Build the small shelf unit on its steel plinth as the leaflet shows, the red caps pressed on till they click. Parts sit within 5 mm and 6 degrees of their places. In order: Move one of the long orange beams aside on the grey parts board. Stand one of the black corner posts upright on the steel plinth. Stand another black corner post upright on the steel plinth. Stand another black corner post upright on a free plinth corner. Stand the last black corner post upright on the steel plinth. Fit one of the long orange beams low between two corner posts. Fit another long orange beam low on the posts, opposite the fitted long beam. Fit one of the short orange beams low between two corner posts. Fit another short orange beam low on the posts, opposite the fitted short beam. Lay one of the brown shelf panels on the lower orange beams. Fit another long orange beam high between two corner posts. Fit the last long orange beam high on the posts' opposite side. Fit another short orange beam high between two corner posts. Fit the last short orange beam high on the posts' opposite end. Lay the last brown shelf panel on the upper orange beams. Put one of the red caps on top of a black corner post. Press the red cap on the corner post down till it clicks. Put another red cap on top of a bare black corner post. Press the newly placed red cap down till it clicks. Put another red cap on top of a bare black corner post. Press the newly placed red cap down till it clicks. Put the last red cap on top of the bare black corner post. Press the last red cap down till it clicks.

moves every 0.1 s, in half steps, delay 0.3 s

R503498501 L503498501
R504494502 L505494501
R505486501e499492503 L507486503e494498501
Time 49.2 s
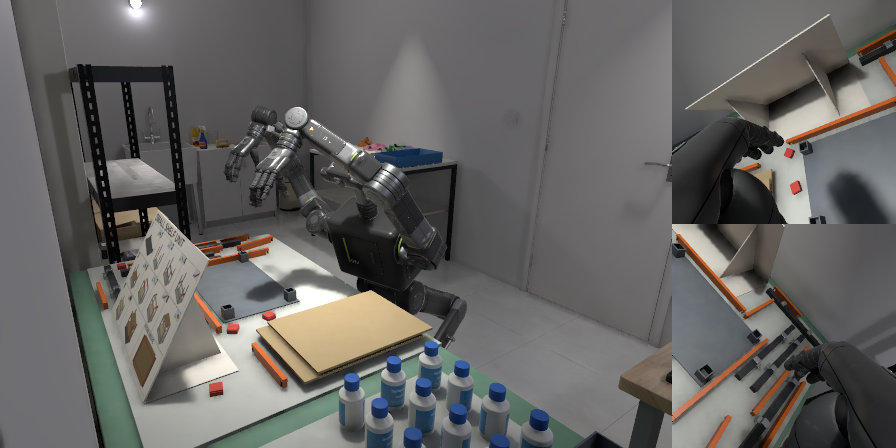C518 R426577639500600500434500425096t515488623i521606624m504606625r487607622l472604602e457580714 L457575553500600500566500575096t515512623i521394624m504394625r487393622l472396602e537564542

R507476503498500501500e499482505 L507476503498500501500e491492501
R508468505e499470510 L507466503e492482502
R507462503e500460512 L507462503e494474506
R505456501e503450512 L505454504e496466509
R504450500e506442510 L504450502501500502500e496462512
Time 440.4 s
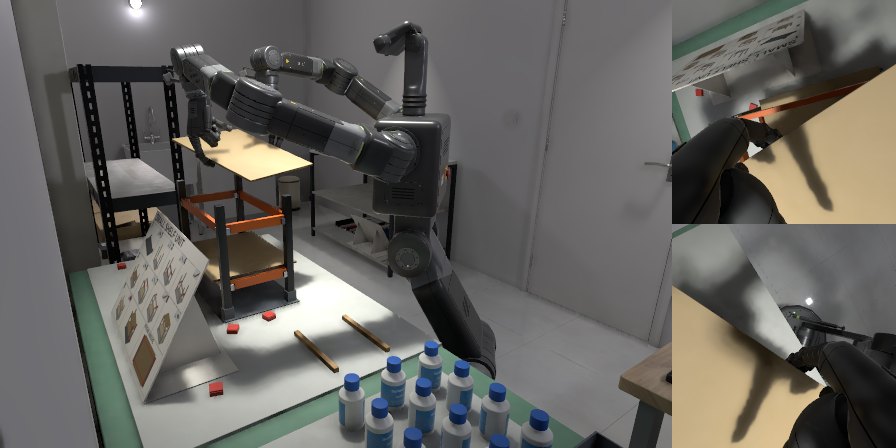C518 R447538584466576445552564556096t515488623i524605624m506606625r490540566l479539559e508494646 L425539553547571553535430563096t515513623i524396624m506394625r490460566l479461560e462510489

R490508464492524502500 L478506506498526497500e494494552
R490512468494522501500 L484510505499522498500e491500540
R487524471494514501500 L488524503499518498500e494506525
R487536475497510502500 L493536500e492514510
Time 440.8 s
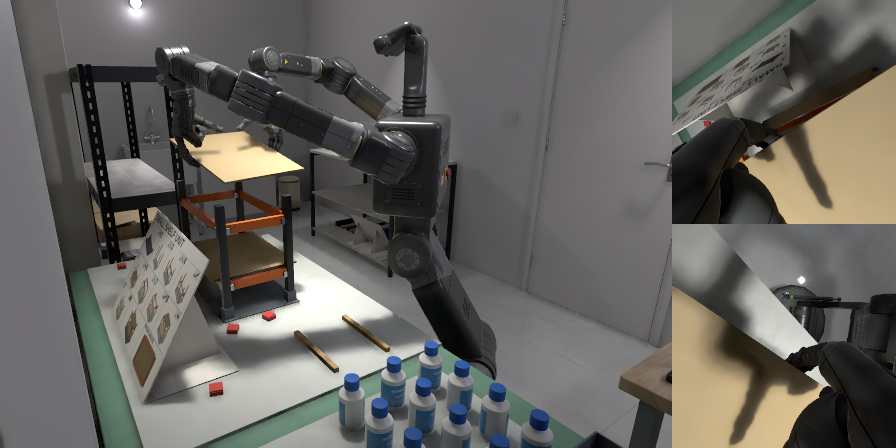C518 R446539578456576451563564543096t515488623i524605624m506606625r490540566l479539559e506494641 L417539551557571540546431556096t515513623i524396624m506394625r490460566l479461560e461506499

R488544484 L500544500501506497500e493518497
R495546491 L508546505i499513503
R496544498 L511546507
R499542498 L512542509
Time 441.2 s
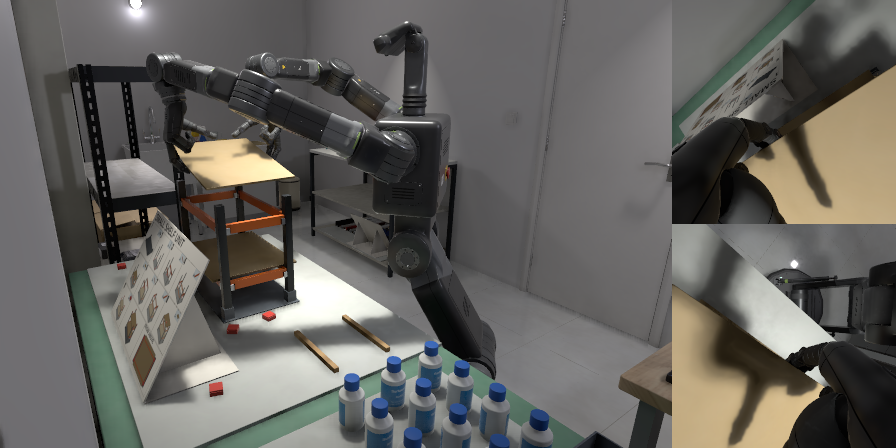C518 R444544572451575456569565532096t515488623i524605624m506606625r490540566l479539559e504495637 L412544550562572531553432551096t515513623i524396624m506394625r490460566l479461560e460507505

R496538498 L512536509m500500501
R498530497 L512532509
R495522496 L511524507
R497516495 L511518507
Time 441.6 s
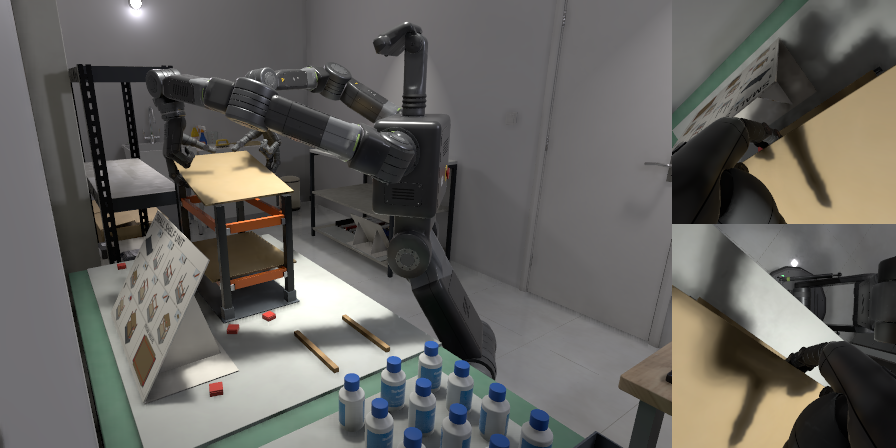C518 R443553571450575456570565532096t515488623i524605624m506606625r490540566l479539559e502499638 L411554549563572530553432551096t515513623i523396624m506394625r490460566l479461560e459510502

R498508497 L511510507m500502500
hold
R496496498
hold
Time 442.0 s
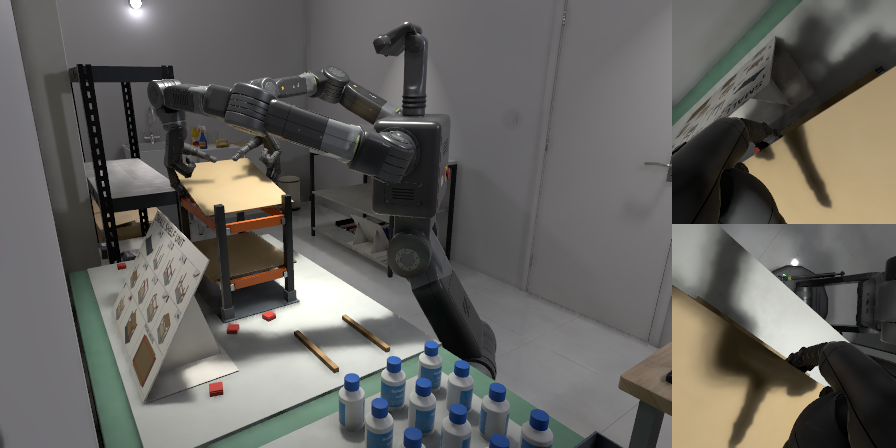C518 R443559571450575456570564532096t515488623i524605624m506607625r490540566l479539559e501501639 L411559549563572530553432551096t515513623i524396624m506393626r490460566l479461560e458513500

hold
hold
Lm500501499
hold
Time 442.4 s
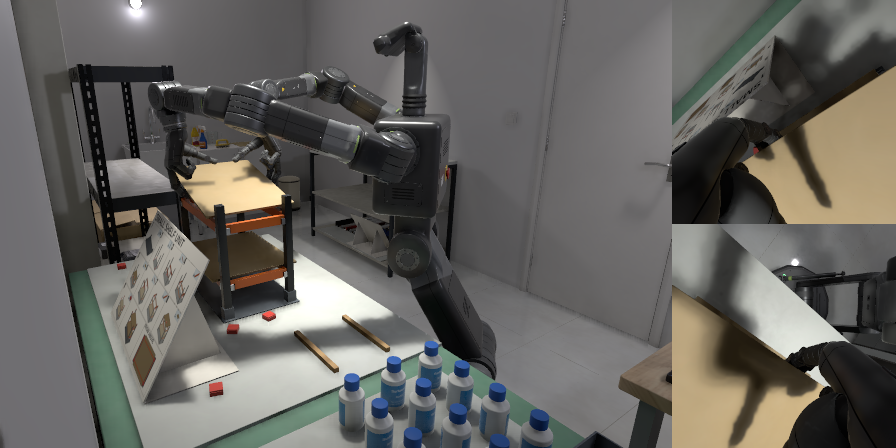C518 R443560571450575456570565532096t515488623i524605624m506607625r490540566l479539559e501501639 L411560550563572530553432551096t515513623i523396624m506394626r490460566l479461560e458513500

R496498498495500503500m500498500 L511498510
R495510499489500502500 L509508511494502494500
R494524501482500497500 L508520514486502492500
R491534505478500495500 L506528517480502491500
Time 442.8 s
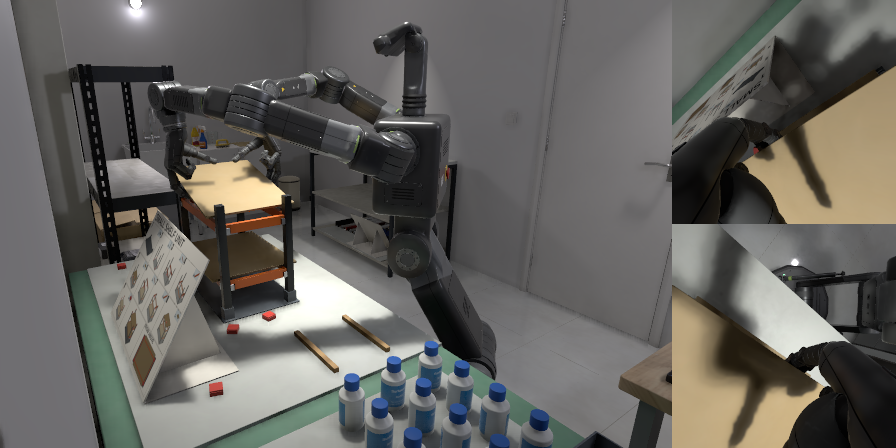C518 R443560571450575456570565532096t515488623i524605624m506607625r490540566l479539559e501501639 L411560549563572530553432551096t515513623i523396624m506394625r490460566l479461560e458513500

R490536506476500496500 L506530517479502489500m499501501
R491536505476500496500 L506530517479502489500
R494534501476500496500 L508528514480502491500
R495528499483502499500 L509526511487502494500
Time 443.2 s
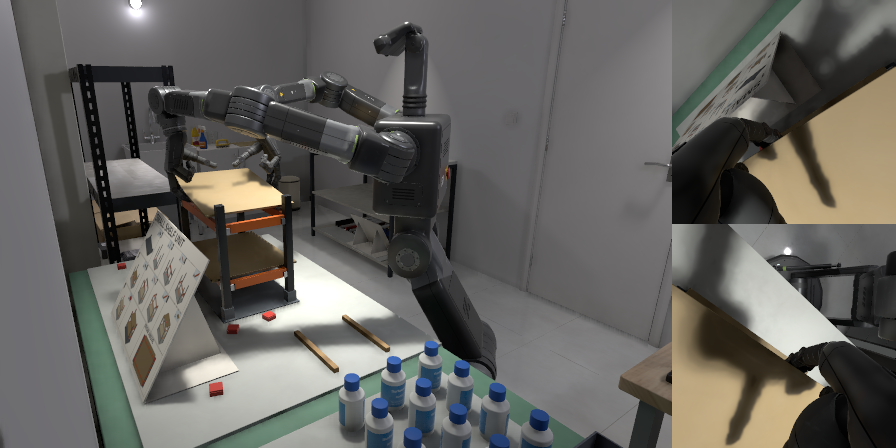C518 R443564572453572450572565526096t515488623i524605624m506606625r490540566l479539559e500506643 L411563550565572524551435556096t515513623i524396624m507394625r490460566l479461560e456515506

R495520496490502503500 L511520507
R497512495 L513516506m500501500
R497508495m499499500 L513512506
R499504498 L515508510
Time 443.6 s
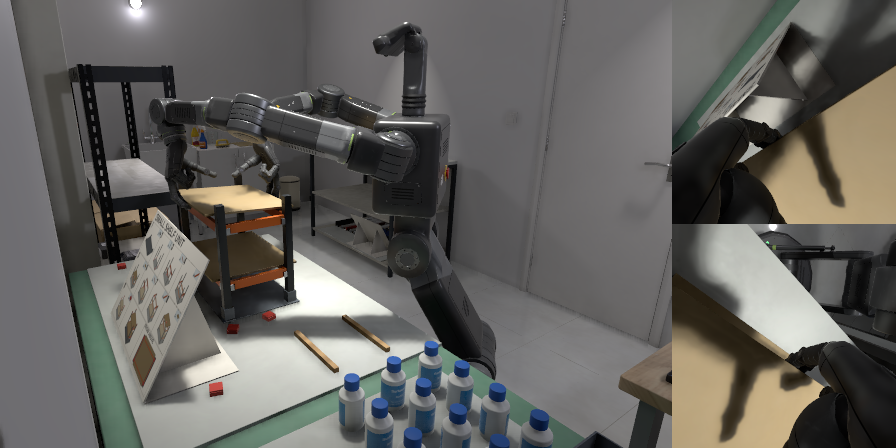C518 R442572573456567441575564517096t515488623i524605624m507606625r490540566l479539559e499515649 L410570552568572514549441565096t515513623i523396624m506394625r490460566l479461560e455519516

R502500503 L517502513
R501500502498500501500 L516504511501500495500
R497498499499500498500m500501500 L512506509503500493500
R494498494501500497500m501501500 L509510504505502492500m500501500
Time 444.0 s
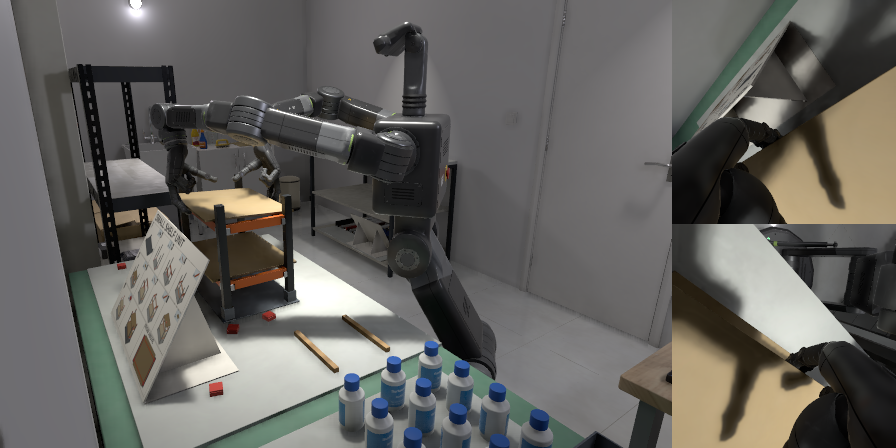C518 R442574573455566440574565516096t515488623i524604624m506606625r490540566l479539559e498516650 L410572551568572513549442565096t515513623i524396624m506394625r490460566l479461560e455520516

R493498492502500499500 L507510503505502492500
R497498495 L505506501
R503498501 L504502502
R514498508 L497500499
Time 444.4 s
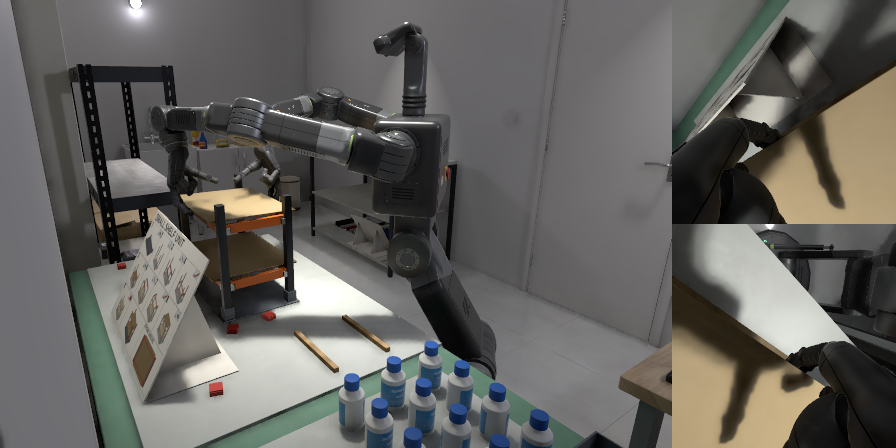C518 R443575573457568441576563517096t515488623i524604624m506606625r490540566l479539559e498516650 L411574552570570514547440564096t515513623i523396624m506394625r490460566l479461560e454521516

R520496514498502501500 L489500493m500499500
R524496516 L481500488i500508502
R525496515 L480498486i500505501
R521498511i500505499 L489498490i500494499
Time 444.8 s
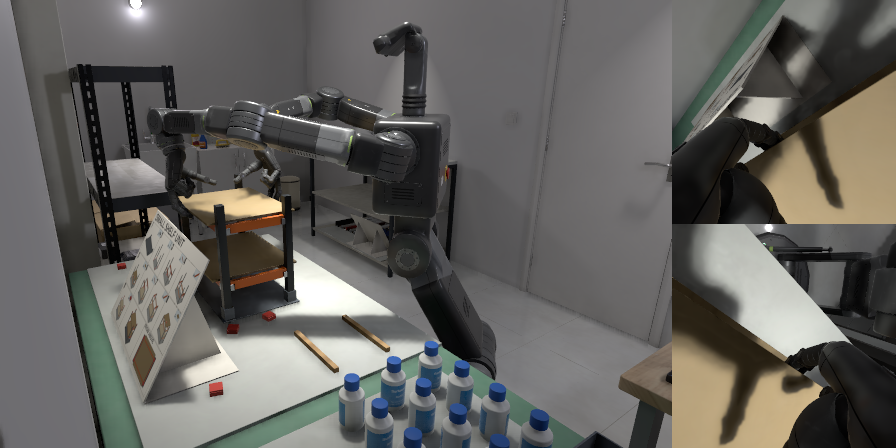C518 R444575573457569441576562518096t515488623i524599626m507606625r490540566l479539559e498516650 L409575551571569515546438564096t515513623i523401626m506394625r490460566l479461560e454523518

Ri501512498 Li501487497
Ri501512497 Li501487497
Ri500508498 Li501492498
Li500497499
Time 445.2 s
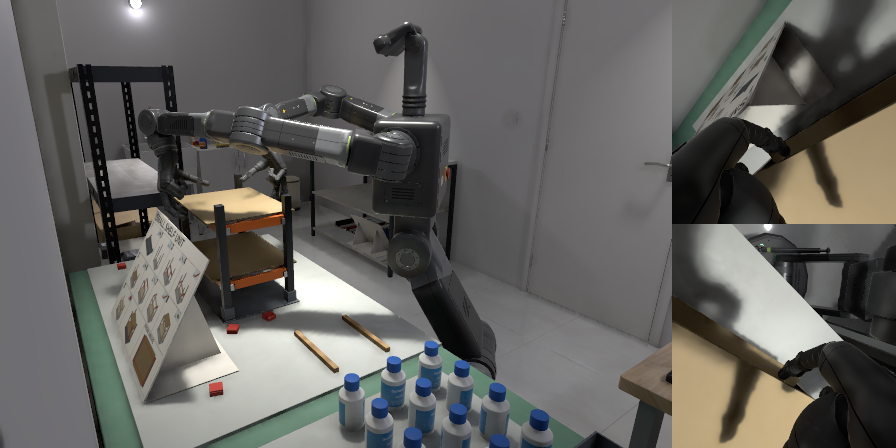C518 R447575576457568441576563517096t515488623i523593627m507606625r490540566l479539559e501515654 L405575549572568515546438563096t515513623i523408627m506394625r490460566l479461560e454526524

hold
hold
L508496502
L510494501
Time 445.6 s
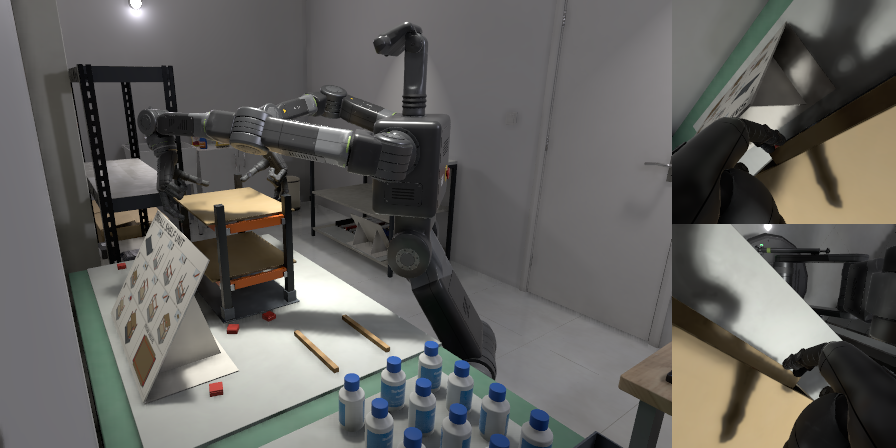C518 R448575576457568441576563517096t515488623i524606624m507606625r490540566l479539559e501515654 L405575549572568515546438563096t515513623i524395624m506394625r490460566l479461560e454526524

hold
hold
hold
hold
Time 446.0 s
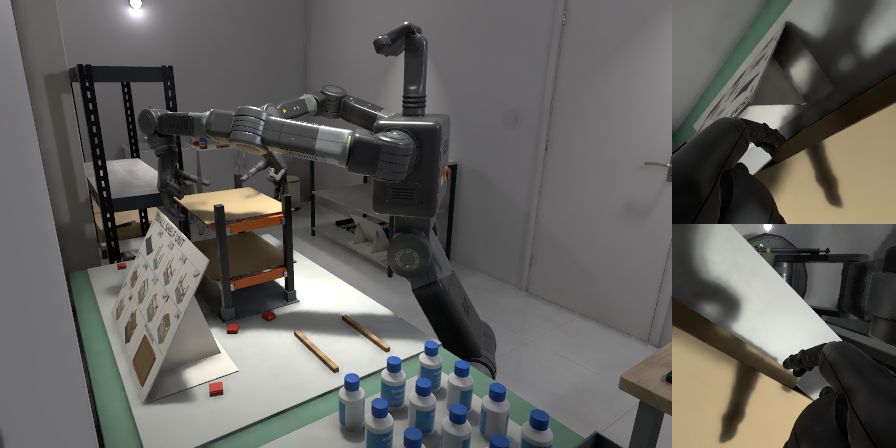C518 R448575576457568441576563517096t515488623i523606624m507606625r490540566l479539559e501515654 L406575549572568515546438563096t515513623i524395624m506394625r490460566l479461560e454526523

R508488505 L509488499496500505500t500494501i500510501m500506500
R513476506 L514476496495500510500t500489501i500515501m500511500
R513456506e512474504 L522456489492500514500t500488501i500514501m500512500
R513446506 L524444486493500516500t500487500i500512500m500512500
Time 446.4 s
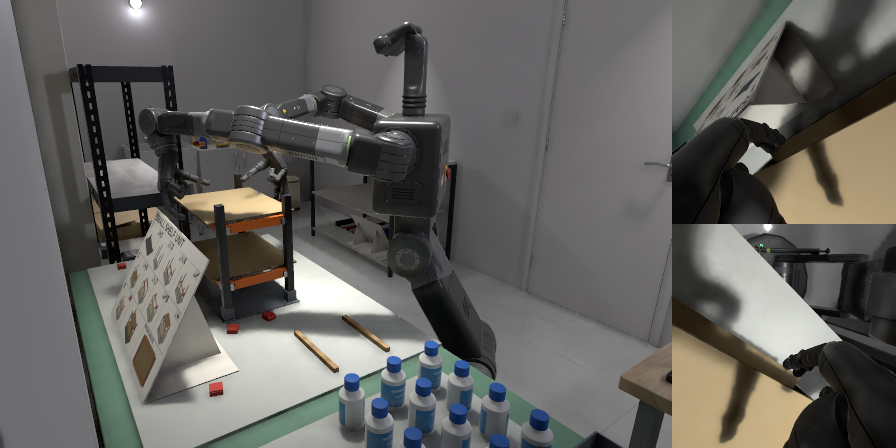C518 R448575576457568441576563517096t515488623i523606624m507606625r490540566l479539559e501515654 L406575549572568515546438563096t515512623i524395624m506394625r490460566l479461560e454526522

R518444515498510497500 L518452487504508514500t500487500i500505500m500512500
R530452526492522491500 L511470487516516511500t500489500i500504500m500512500
R544456546487534487500 L513480471527526510500t500494500i500504500m500505500
R556460562484540484500 L524478451532532514500t500499500i500501500m501500500e528480380
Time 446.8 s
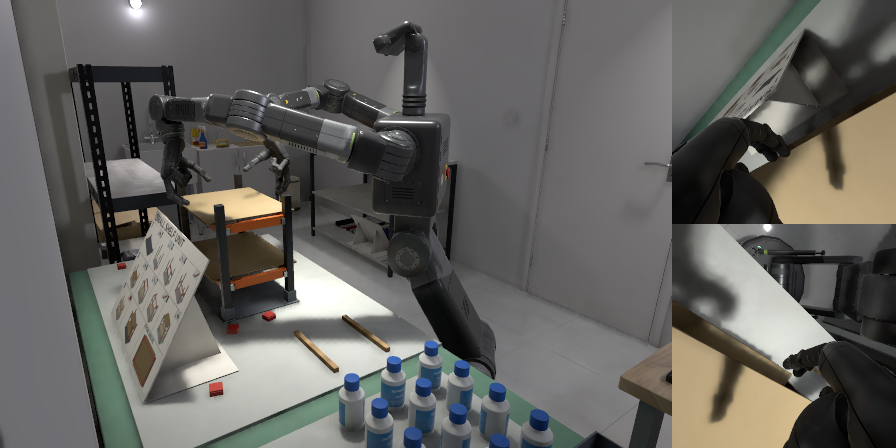C518 R450567577457568441576563516096t515488623i523606624m507606625r490540566l479539559e503511655 L409566546565576511552446566071t515497624i524413625m506409625r490460566l479461560e455517513

R565462573482544483500 L541482424529532517500t501491500i500505500m500503500r500499499l500500499e547484353
R568464578481546481500 L557488405522530522500t500499500i500502500m500502500r500499500l501500500
R565468580479546480500 L566498397516526523500t500493500i500504500m500504500l500500499
R561472582479546480500e600514577 L571506401509522523500t500503500i500499500m500501500r500500501l500500501
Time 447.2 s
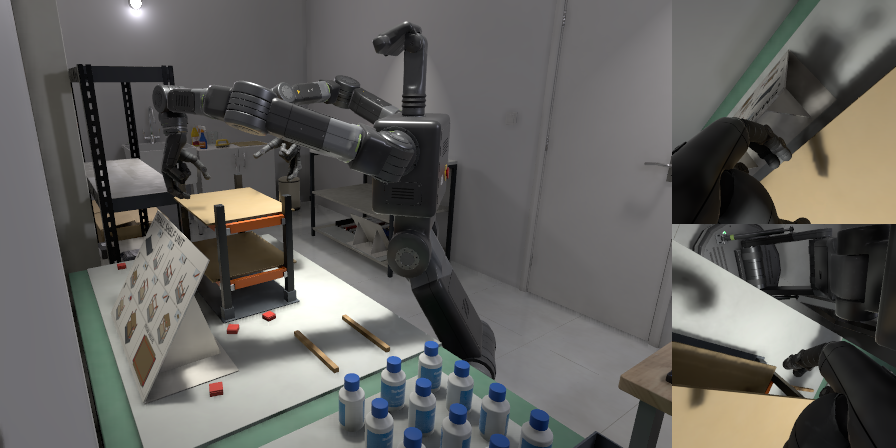C518 R458558587449568447583555491096t515488623i523606624m507606625r490540566l479539559e512507666 L411563539560579513568441544058t515489624i524417625m507416625r490460566l479461560e459512495

R558476584479544480500e604518568 L571514408502516520500i500499500
R556476585480544482500e609524561 L571520413498512520500i500499500m500499500
R557480587477546481500e614534553 L574526413496510521500
R556480585480544482500 L575530415494510520500
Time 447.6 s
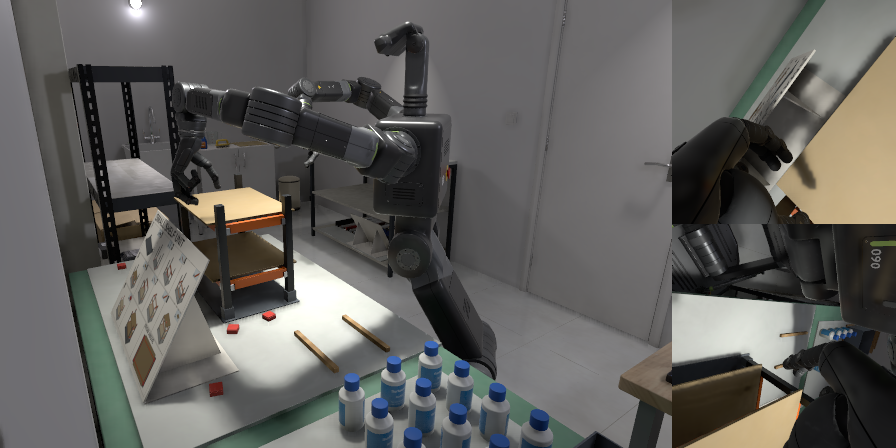C518 R471552604442568455581541457096t515488623i523606624m507606625r490540566l479539559e532509683 L424563519549586512583450525051t515485624i524419625m506419625r490459566l479461559e473514464

R556482585480544482500 L574536413492508519500
R554484586479544480500 L571544416491506520500
R552486590479546480500 L566550416489504521500
R551488593479546480500 L563556418487504522500
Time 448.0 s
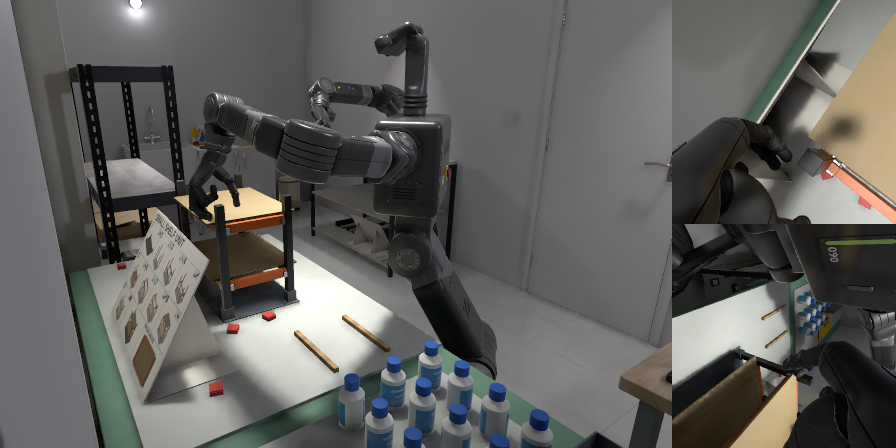C518 R482548622438569464566522429096t515488623i523606624m507606625r490540566l479539559e555515695 L438570500536593506591463520054t515488624i524419625m506419625r490460566l479461560e491527444

R551490593479546480500 L558562418486504520500e623612480
R551490593479544480500 L552568420486502520500e629606497
R550492594479544480500 L540572420485502518500e630592510
R548494592479544480500 L529578420485500518500e629570520
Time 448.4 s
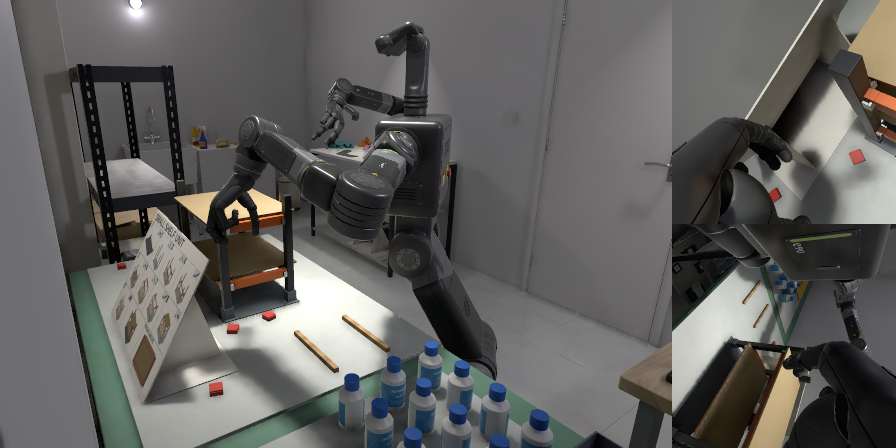C518 R493546640437573473541502409096t515488623i523606624m507606625r490540566l479539559e576527699 L451580483521598499596479519054t515488624i524419625m506419625r490460566l479461560e512548434

R548498595479546480500 L515584421487500517500e620552526
R548500595479546480500 L504586421487500517500e603512520
R546502589479546477500 L487586424490498515500e570472504
R541504576480542479500 L473584425494498513500e534448491
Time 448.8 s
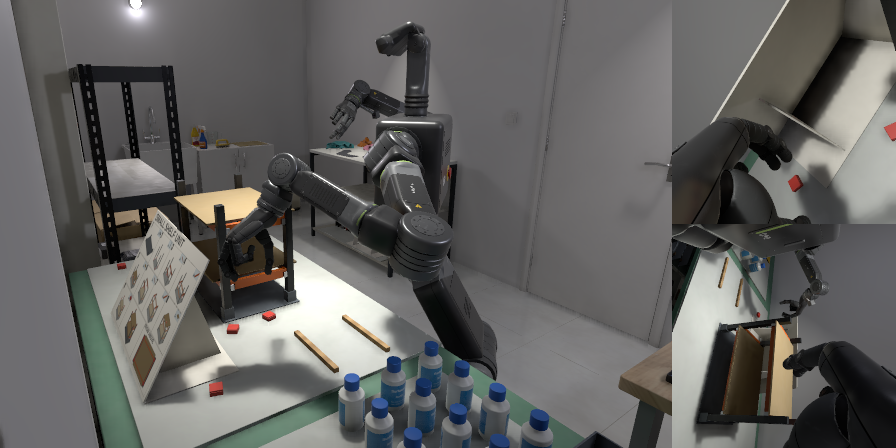C518 R502544657439577480515486402096t515488623i523606624m507606625r490540566l479539559e593540697 L458593468510599490598492520054t515488624i524419625m506419625r490460566l479461560e539567435

R523502547489526486500 L456584426499498510500e498468489
R506500517496510493500 L444580431506496506500e472494491
L438572439521494499500e448488487
L441558452531492493500e435466481
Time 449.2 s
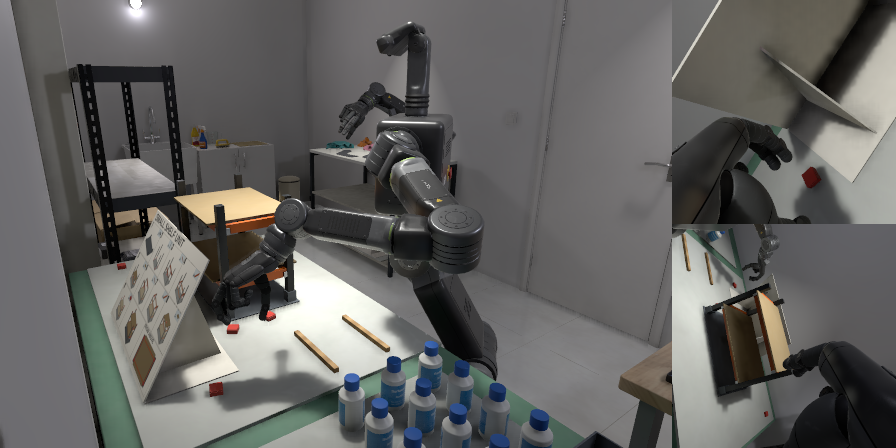C518 R514545676446583486478470407096t515488623i523606624m507606625r490540566l479539559e604550692 L456613450499599483598505520054t515488624i524419625m506419625r490460566l479461560e554564436

L459532471525494494500e451466485
L480510491513496499500
L496498500
hold
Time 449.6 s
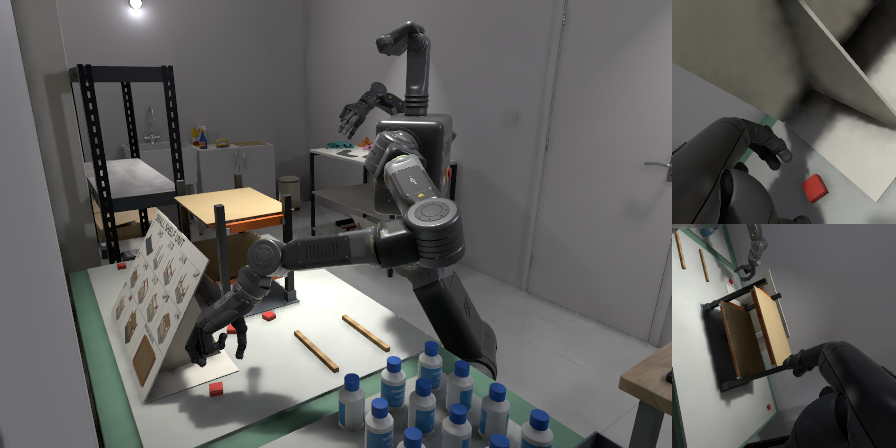C518 R514545677447584487476470408096t515488623i523606624m507606625r490540566l479539559e604551692 L446626440501600495597501524054t515488624i524419625m506419625r490460566l479461560e545560434

hold
hold
hold
R494500501 L494500501
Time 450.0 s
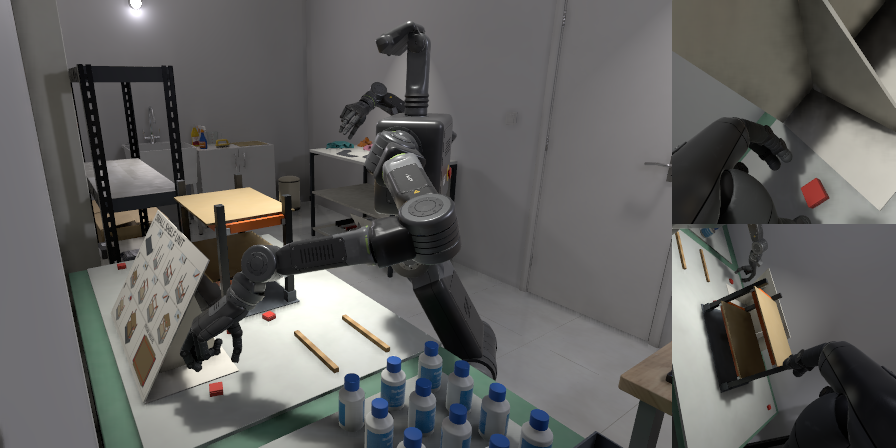C518 R514545677447584487476470408096t515488623i523606624m507606625r490540566l479539559e605551692 L444627439501600501597499525054t515488624i524419625m506419625r490460566l479461560e542558433

R491502501 L491500501
L491500501
hold
hold
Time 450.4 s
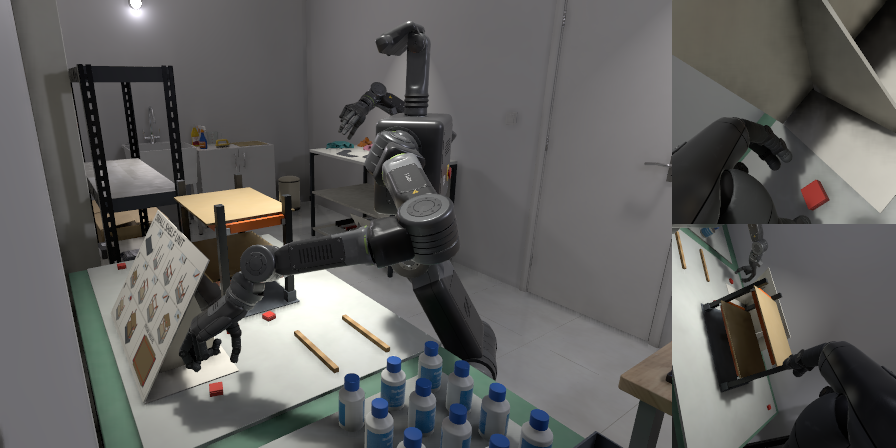C518 R513545677447584487476470408096t515488623i523606624m507606625r490540566l479539559e604550692 L444627439501600501597499525054t515488624i524419625m506419625r490460566l479461560e542558433

hold
L498534501498498501500t500496500i500504500m500504500e486490497
L498568501498496501500t500495500i500505500m500505500
L498572501498496501500t500495500i500505500m500505500
L497548499t500496500i500505500m500505500
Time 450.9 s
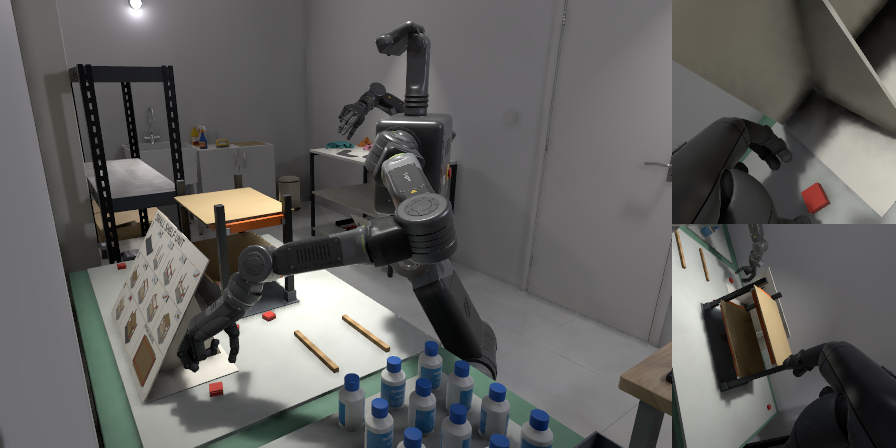C518 R513545677447584487476470408096t515488623i523606624m507606625r490540566l479539559e604550692 L443627439501600501597499526054t515488624i524419625m506419625r490460566l479461560e541558433

L500530500t500496500i500505500m500505500
L499518503t499496500i500505500m500505500
L498508501t499496500i500505500m500505500
L498502501t500496500i500505500m500505500
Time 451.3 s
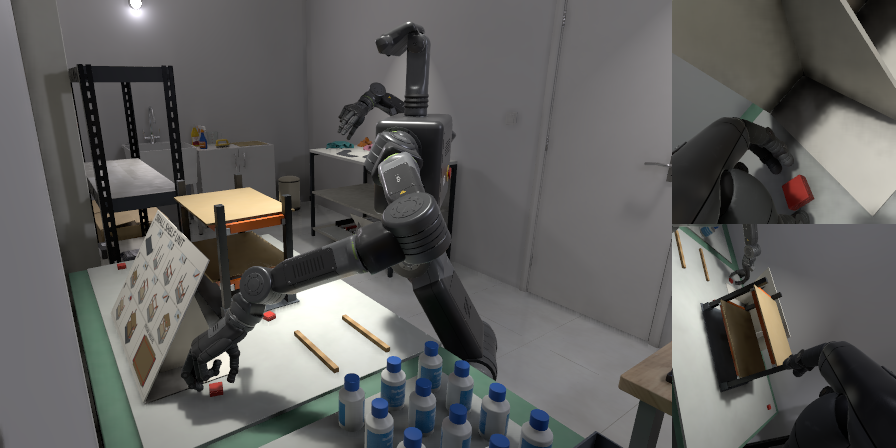C518 R513545677447584487476470408096t515488623i523606624m507606625r490540566l479539559e604550692 L443638439500600500596500528044t516483624i524424625m506424625r490460566l479461560e536558432

Lt500496500i500505500m500505500
Lt500495500i500505500m500505500
Lt500495500i500505500m500505500
Lt500495500i500505500m500505500
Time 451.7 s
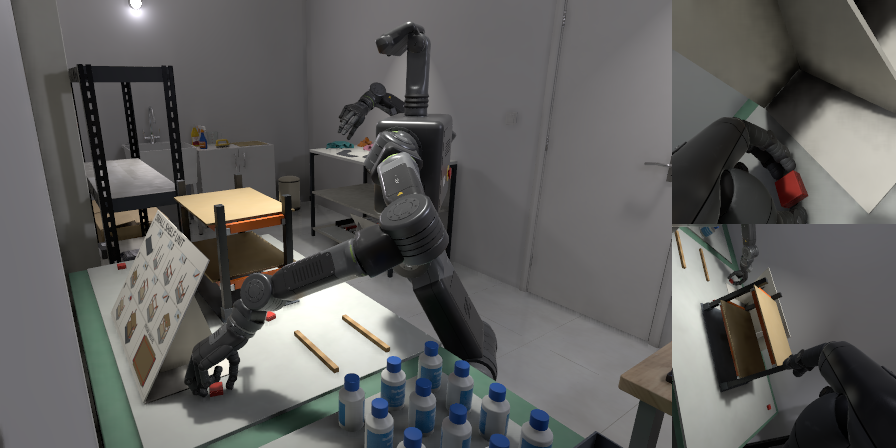C518 R513545677447584487476470408096t515488623i523606624m507606625r490540566l479539559e604550692 L443642439500600500596500528033t515478624i524431625m506431625r490460566l479461560e535559432

Lt500499500i500506500m500505500
Lt500496499i500502499m500501499
Lt501491498i499503499m500502499r500500498l500500498
Lt501487497i499503498m500503498r500500497l501500497
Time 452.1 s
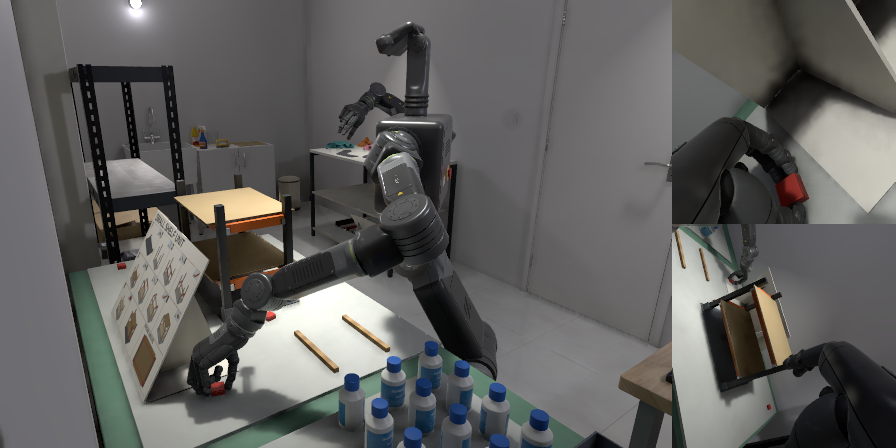C518 R513545677447584487476470408096t515488623i523606624m507606625r490540566l479539559e604550692 L443642439500600500596500528024t515475625i524436626m506436626r490460566l479461560e535559432

hold
Li499506498m499505498r500500497l501499497
Lr500500497
Ll501500498
